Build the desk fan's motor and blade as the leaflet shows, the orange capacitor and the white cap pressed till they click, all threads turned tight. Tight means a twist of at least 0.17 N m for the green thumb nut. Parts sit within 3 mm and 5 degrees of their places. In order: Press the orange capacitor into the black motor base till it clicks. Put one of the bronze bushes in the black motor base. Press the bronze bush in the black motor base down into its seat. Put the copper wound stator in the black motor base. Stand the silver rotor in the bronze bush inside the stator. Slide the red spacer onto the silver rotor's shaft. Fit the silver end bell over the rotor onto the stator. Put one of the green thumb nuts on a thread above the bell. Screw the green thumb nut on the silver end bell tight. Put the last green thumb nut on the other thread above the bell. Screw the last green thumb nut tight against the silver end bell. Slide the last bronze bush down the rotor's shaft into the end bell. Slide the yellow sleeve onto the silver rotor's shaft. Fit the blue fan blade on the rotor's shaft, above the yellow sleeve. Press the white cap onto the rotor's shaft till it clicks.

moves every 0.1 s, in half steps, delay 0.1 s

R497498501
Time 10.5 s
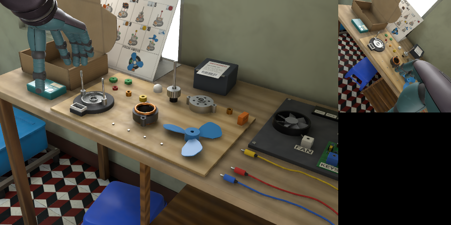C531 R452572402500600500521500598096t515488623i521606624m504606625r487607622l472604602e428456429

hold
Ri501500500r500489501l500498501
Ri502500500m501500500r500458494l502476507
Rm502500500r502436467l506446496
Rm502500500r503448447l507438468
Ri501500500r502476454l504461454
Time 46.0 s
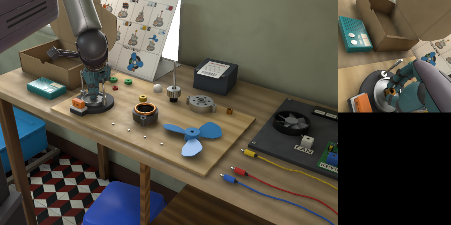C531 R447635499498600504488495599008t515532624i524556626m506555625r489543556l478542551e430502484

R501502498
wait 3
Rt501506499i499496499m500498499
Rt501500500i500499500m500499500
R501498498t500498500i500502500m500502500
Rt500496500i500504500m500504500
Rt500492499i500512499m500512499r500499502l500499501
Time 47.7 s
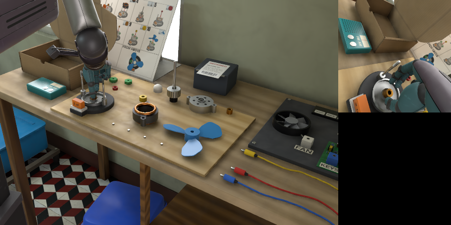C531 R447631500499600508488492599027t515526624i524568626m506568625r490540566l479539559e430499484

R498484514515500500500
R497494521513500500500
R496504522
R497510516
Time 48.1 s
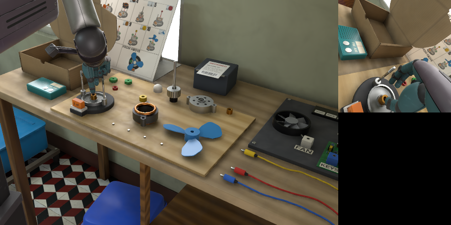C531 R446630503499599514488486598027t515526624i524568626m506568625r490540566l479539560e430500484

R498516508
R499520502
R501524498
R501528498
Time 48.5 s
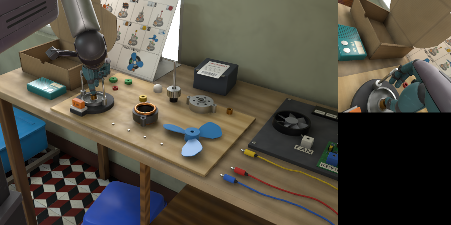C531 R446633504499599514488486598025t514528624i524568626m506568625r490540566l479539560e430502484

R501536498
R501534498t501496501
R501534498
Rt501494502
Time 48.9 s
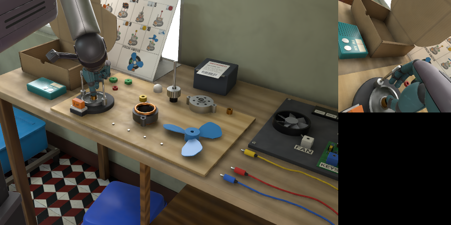C531 R446634504499599514488486598022t514531622i524568626m506568625r490540566l479539560e430504484

Rt501492503
R501526503t501491503
R501520503t502490504
R501508503t502489504
R500492500t502488504
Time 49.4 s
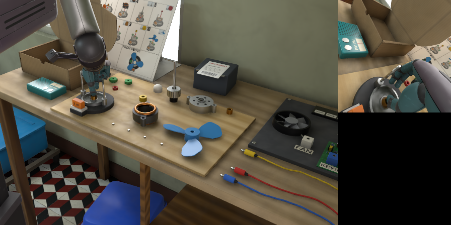C531 R446634504499599513488487598024t515529624i524568626m506568625r490540566l479539560e430503484

R501484498t502488503
R503478495
R502476492t502491500
Rt501496499
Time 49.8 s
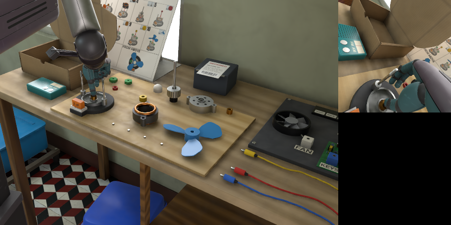C531 R446631504499599514488486598035t516519627i524568626m506568625r490540566l479539560e431500484

Rt499505498
Rt499508499
Rt499507499
hold
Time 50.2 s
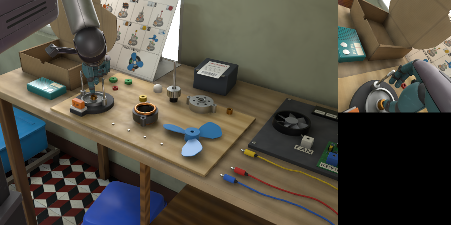C531 R446630504499599514488486598029t516524625i524568626m506568625r490540566l479539560e431500484

hold
R501502498499500502500
R501504498
R501510498e497512501
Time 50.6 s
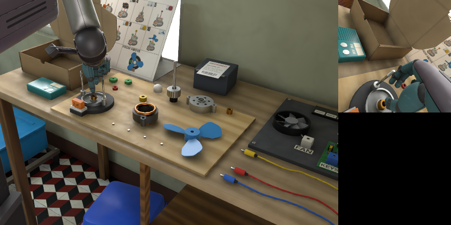C531 R446630504498599514488486598027t515526625i524568626m506568625r490540566l479539560e431500484

R501516498
R501524498
R501530498
R501534498
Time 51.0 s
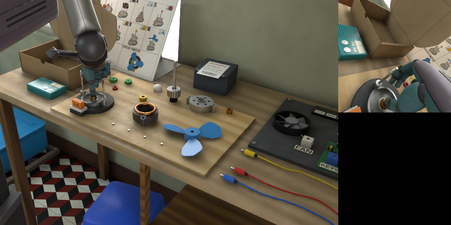C531 R446633504498599514488486598026t515527624i524568626m506568625r490540566l479539560e431503484

R501540498
R500540500t500496501
hold
Rt500492503
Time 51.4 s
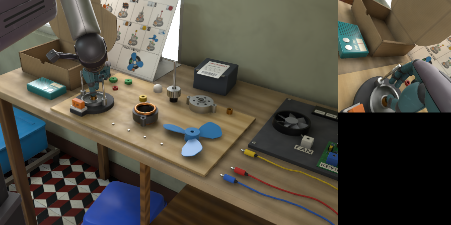C531 R446634503499599513489487599022t515531622i524568626m506568625r490540566l479539560e431504484

R500534504t501491504
R500526504t501490504
R500516504t501489504
R501502503t501488504
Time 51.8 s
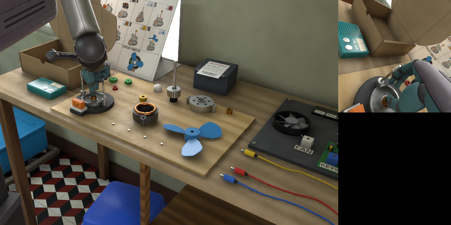C531 R446634504499599512489488599024t514529623i524568626m506568625r490540566l479539560e430503484

R502488501t502488504
R503480499t502489503
R503476495t502490502
R501478494
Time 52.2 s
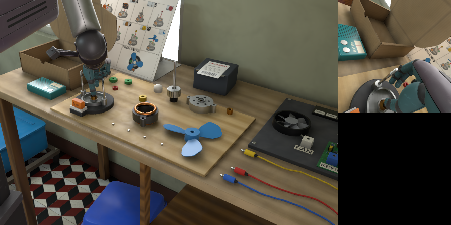C531 R446631504498599513488487598035t516519627i524568626m506568625r490540566l479539560e431501484

Rt500501499
Rt499507498
hold
Rt499505499
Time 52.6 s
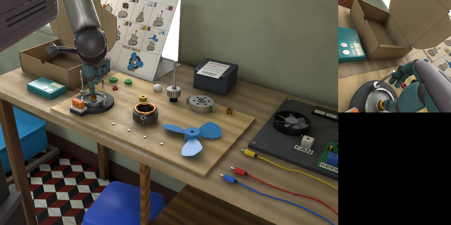C531 R446630504498599514488486598030t516524625i524568626m506568625r490540566l479539560e431500484

hold
R502500496
R502502496
R502506496
R502512496
R499522497
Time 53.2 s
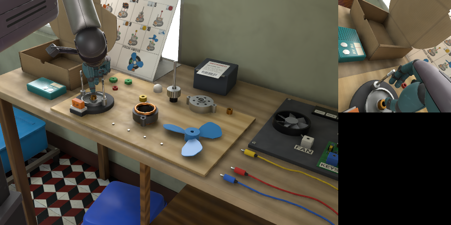C531 R446631504498599514488486598028t515526625i524568626m506568625r490540566l479539560e431501484

R499530497
R500538500
R501542498t500499500e498546499
R501546498
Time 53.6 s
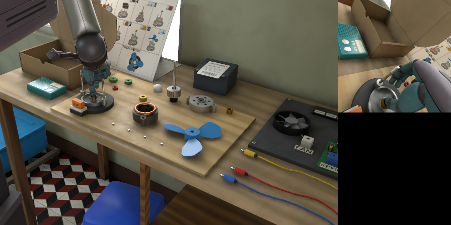C531 R446634504498599514488486598025t515529624i524568626m506568625r490540566l479539560e431504484

R502544501502500501500t500495501
Rt500493502
Rt500491503
R502502505500500500500t500489504i500501500m500501500
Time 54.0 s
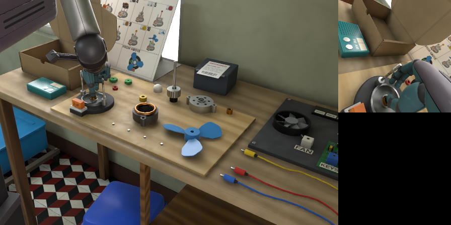C531 R446635503498599513489487599022t516531622i524568626m506568625r490540566l479539560e430504484

Rt499487504
R501504503t499486504
Rt499489502
Rt499490502
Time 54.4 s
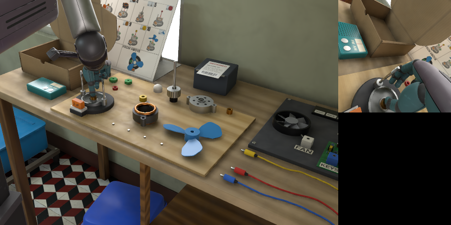C531 R446634505499599512489488599029t516526625i524569626m506569625r490540566l479539560e430503484

R502508492
R502506492t498490501
R501504494
R503502495
R503500495t498489500
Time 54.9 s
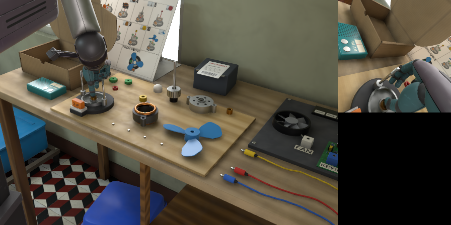C531 R446634505498599513489487599029t515525625i524569626m506569625r490540566l479539560e430503484

R503500495
hold
R501500494
Rt498492501
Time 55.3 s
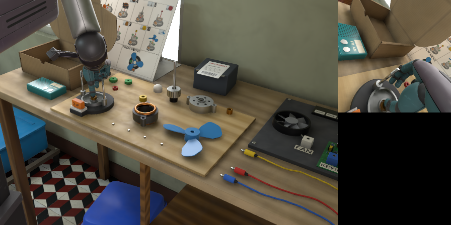C531 R446634505498599513489487599031t515523625i524569626m506569625r490540566l479539560e430503484

R501496494
R503492495t499493501
R503488495
R503484495t499494500
R503484495t499496500
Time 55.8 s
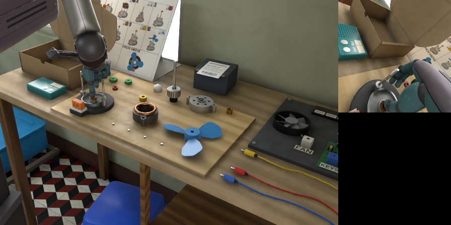C531 R446633505498599513489487598033t515521625i524569626m506569625r490540566l479539560e430502484

hold
R502490496t499498500
Rt499499500
Rt499502499
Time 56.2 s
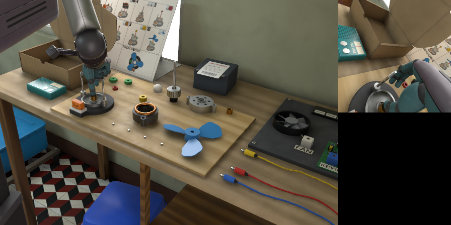C531 R446631504498599513489487599036t514518625i524569626m506569625r490540566l479539560e430501484

Rt500503499
Rt500504499
Rt501503500
Rt501503500
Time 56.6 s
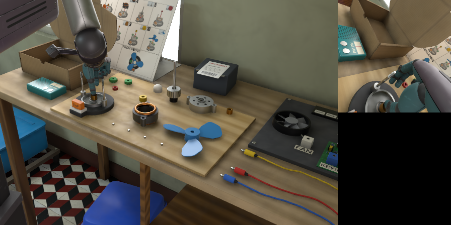C531 R446631504498599513489487599033t514522624i524569626m506569625r490540566l479539560e430501484

Rt501503500
hold
hold
Rt500501500
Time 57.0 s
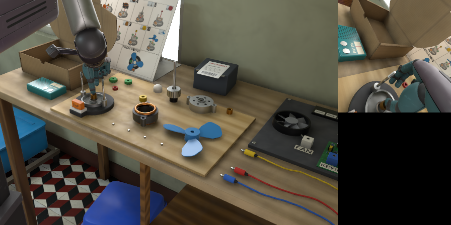C531 R446631504498599513489487599029t515525624i524569626m506569625r490540566l479539560e430501484

hold
Ri498491500m498490501
Ri498487498m498486497
Ri498486498m499485496
Ri498485496m500487494
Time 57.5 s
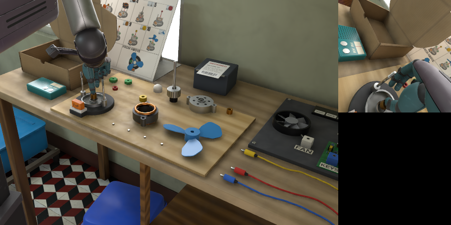C531 R446631504498599513489487599015t515525624i522556624m504555622r490540566l479539560e430501484

hold
Rm500495498
Ri500498499
hold
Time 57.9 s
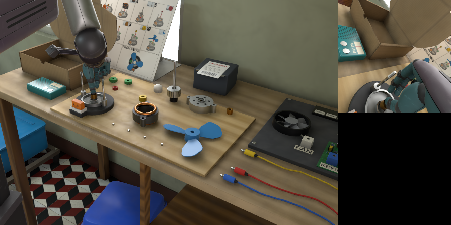C531 R446631504498599513489487599007t515525624i520547621m504548620r490540566l479539560e430501484

hold
hold
R500498496498500499500
R498498490497500496500
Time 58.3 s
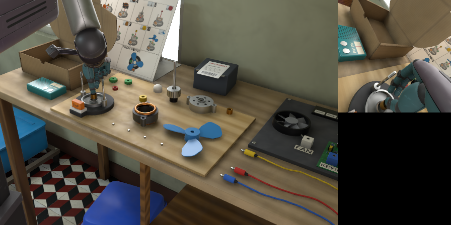C531 R446631504499599512489488599007t515525624i521547621m504548620r490540566l479539560e430500484

hold
hold
R502502496
R501504498
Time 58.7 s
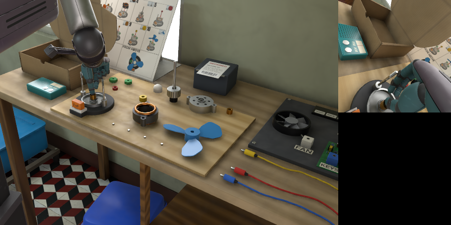C531 R446632503500599511489489599007t515525624i521547621m504548620r490540566l479539560e429500484

R501506498
R501508498
R501510498
R501510498
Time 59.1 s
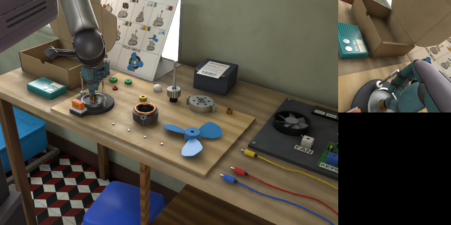C531 R446633503500599511489489599007t515526624i521547621m504548620r490540566l479539560e429501484

hold
hold
R501506498500500500500
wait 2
R501510498
